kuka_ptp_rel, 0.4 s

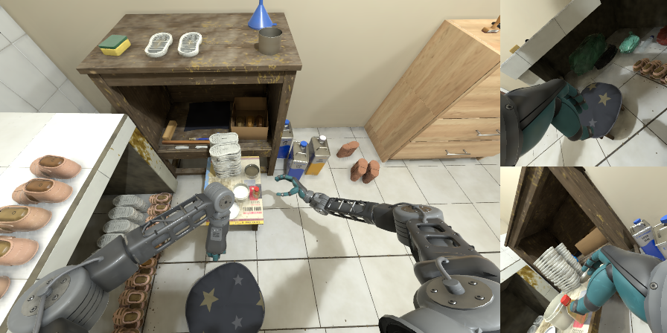R joints 17 53 -69 64 51 49 86, 493 -332 390, 45 87 -19, 89 -44 11, 66, tips 15 6 124, 21 87 125, 4 87 125, -12 88 122. L joints 68 12 -97 85 94 -104 -136, 363 25 494, 0 -1 -100, 83 -56 1, 36, tips 15 -21 124, 23 -72 126, 6 -72 125, -10 -40 66. Torso joints 26. Base. Camera 221 -32 1176, 47 -25 -85, -46 -89 0

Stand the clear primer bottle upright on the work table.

END
